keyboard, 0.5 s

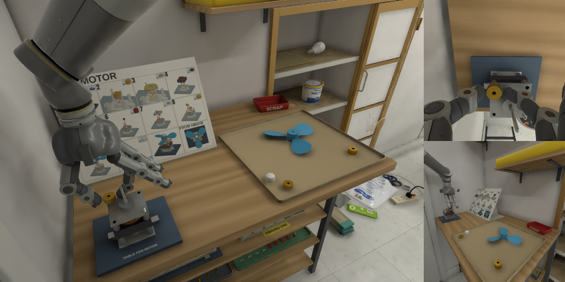R -239 376 392, 0 100 0, 93 0 38, 28, tips 0 -27 176, 30 114 166, 0 25 178, -30 119 162. Base. Camera 488, -3 55 84, 100 5 0

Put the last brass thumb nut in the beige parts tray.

> q3 x21 thumb 0 8 -2 index 0 5 -5 middle 0 -11 -3 ring 0 1 -1
